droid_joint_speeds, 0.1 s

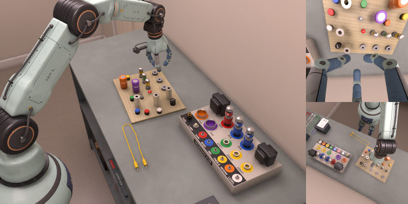R joints -21 41 69 -3 59 -34, 597 228 178, 11 3 -99, 54 83 8, 34, tips 0 -25 146, 22 12 147, -22 13 146. Torso joints 308. Base. Camera 84 -777 951, 32 68 -66, 89 -46 -4

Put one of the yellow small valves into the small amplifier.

[-0.31, 0.16, 0.05, -0.08, -0.19, 0.36, 0.76, 0.000, 0.000, 0.000, 0.000, 0.000, 0.000, 0.000, 0.000, 0.000, 0.000, 0.000, 0.000, 0.00]
